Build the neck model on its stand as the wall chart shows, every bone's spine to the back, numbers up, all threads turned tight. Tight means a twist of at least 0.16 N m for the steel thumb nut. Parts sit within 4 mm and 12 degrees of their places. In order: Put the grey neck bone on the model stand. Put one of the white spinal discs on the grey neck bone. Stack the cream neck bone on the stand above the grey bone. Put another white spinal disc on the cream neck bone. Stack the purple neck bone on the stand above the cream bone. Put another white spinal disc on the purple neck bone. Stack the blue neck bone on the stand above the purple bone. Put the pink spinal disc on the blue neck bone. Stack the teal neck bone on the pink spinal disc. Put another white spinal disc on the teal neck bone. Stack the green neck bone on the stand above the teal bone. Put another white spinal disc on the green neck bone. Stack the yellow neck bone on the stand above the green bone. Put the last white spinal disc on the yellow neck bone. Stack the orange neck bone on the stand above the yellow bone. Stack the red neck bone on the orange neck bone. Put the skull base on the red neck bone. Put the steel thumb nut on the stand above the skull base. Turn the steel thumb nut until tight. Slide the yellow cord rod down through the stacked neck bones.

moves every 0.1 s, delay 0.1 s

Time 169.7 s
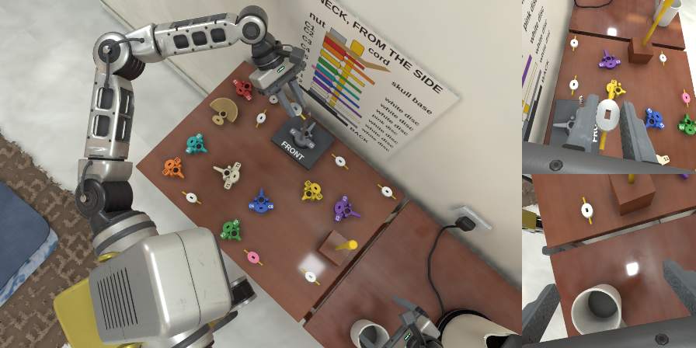C577 R569736223469590531571500570110e536684154 L523706340549570447427500432024e426682360

L516505504500492499500
L508508502500494500500
hold
L501502500
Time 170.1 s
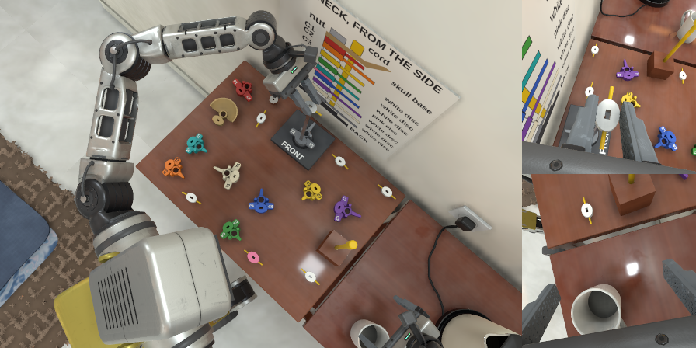C577 R569736223469590531571500570110e536685154 L531708342556569454437500423024e429681359

hold
L500500500
L499501500
L500506500
